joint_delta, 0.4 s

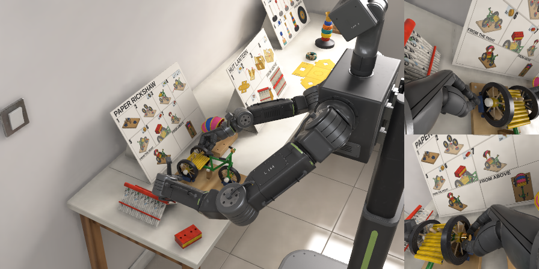R joints 30 22 -52 81 54 -27 64, 545 34 834, -6 89 -45, 97 -6 -24, 5, tips 12 25 104, 13 48 105, 6 37 59, -8 34 53, -18 33 48. L joints 38 44 -53 68 110 -49 28, 548 196 834, -24 -88 -40, -85 -1 53, 0, tips 8 -39 101, 18 -37 104, 5 -37 58, -8 -34 51, -18 -33 46. Torso joints 760. Base. Camera -133 1268 1984, 39 -70 -60, -88 -48 0

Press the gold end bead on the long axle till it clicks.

R500503500501505501497495t502513496i502489496m500500496r500500498l501500497 L500500500500500500500501t502500500i500496501m500500500r500500500l501500500 B500500500
